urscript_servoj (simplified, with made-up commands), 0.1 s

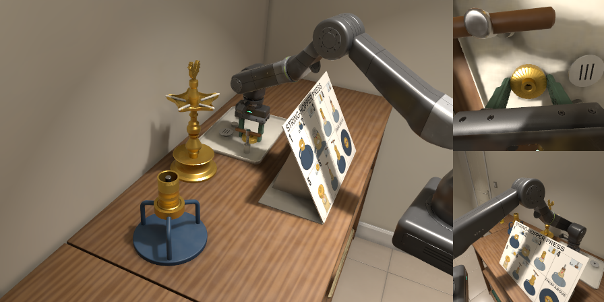R joints 1 75 43 0 61 -106, 756 -73 838, 0 0 -100, 97 26 0, 58. Torso joints 540. Base. Camera 16 980 1596, 53 -66 -54, -76 -65 4
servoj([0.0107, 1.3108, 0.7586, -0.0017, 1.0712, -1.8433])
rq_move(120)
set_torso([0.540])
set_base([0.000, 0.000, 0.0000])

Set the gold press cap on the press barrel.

servoj([0.0103, 1.3032, 0.7614, -0.0016, 1.0767, -1.8561])
rq_move(145)
set_base([0.000, 0.000, 0.0001])
